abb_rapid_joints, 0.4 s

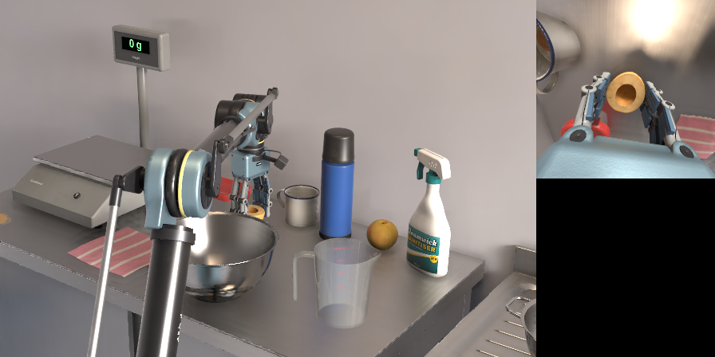R joints -24 31 93 0 89 -60, 989 331 57, 0 0 -100, -100 10 0, 61. Camera -567 -856 907, 75 55 -36, 59 -81 1
MoveAbsJ [-24.5,31.0,93.2,-0.4,89.1,-59.8], vmax, fine, tool0;
g_MoveTo 61.1;

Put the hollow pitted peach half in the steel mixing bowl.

MoveAbsJ [-23.7,24.5,86.3,-0.4,89.0,-60.6], vmax, fine, tool0;
g_MoveTo 59.1;
